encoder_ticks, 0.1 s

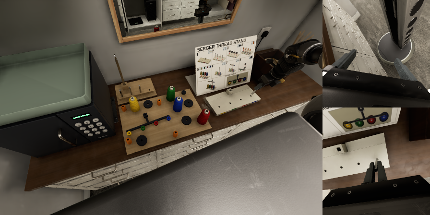R joints 80 76 -117 53 -47 21 -101, 399 -769 1004, 17 0 -98, -2 -100 0, 9. L joints -32 39 -7 125 -72 -20 134, 123 202 910, -9 -66 -75, -57 65 -51, 110. Torso joints 938. Base. Head -22 57. Camera 116 -26 1620, 50 -20 -84, -37 -93 0
2957,2909,719,2656,1508,2288,895,9,1688,2491,1963,3467,1232,1820,3575,110,938,0,0,2048,1798,2698

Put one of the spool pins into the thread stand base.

2950,2907,720,2654,1515,2290,898,0,1688,2491,1964,3467,1232,1821,3575,110,938,0,0,2048,1799,2698
